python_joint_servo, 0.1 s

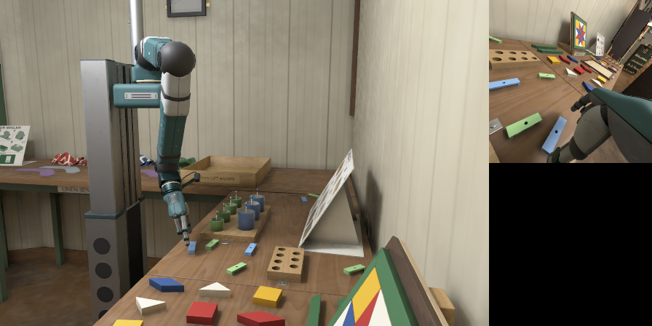R joints 59 92 121 -73 25, 240 -247 46, 27 5 -96, 19 -98 0, 59, tips 15 -3 124, 15 98 125, 6 44 74. Torso joints 977. Base. Camera 534 -1296 456, -11 98 -17, 99 11 0
arm.servo_j([1.030, 1.611, 2.112, -1.275, 0.440])
arm.gripper.move(0.059)
arm.move_thumb(0.015, -0.003, 0.124)
arm.move_index(0.015, 0.098, 0.125)
arm.move_middle(0.006, 0.044, 0.074)
torso.move(0.977)
base.move(0.000, 0.000, 0.000)

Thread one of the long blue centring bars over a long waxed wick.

arm.servo_j([1.011, 1.647, 2.065, -1.266, 0.436])
